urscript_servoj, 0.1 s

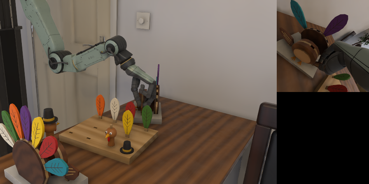R joints 19 26 90 12 -81 -35, 704 -168 84, 2 -18 -98, 97 25 -2, 1, tips 19 44 148, 31 65 150, 9 64 149, -13 52 67. Torso joints 635. Camera 925 -1183 477, -22 92 -32, 97 24 4
servoj([0.3350, 0.4524, 1.5706, 0.2078, -1.4129, -0.6127])
rq_move(254)
set_thumb([0.019, 0.044, 0.148])
set_index([0.031, 0.065, 0.150])
set_middle([0.009, 0.064, 0.149])
set_ring([-0.013, 0.052, 0.067])
set_torso([0.635])

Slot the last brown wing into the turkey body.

servoj([0.3342, 0.4475, 1.5609, 0.2076, -1.3985, -0.6155])
rq_move(255)
set_thumb([0.020, 0.061, 0.142])
set_index([0.029, 0.057, 0.147])
set_middle([0.007, 0.054, 0.144])
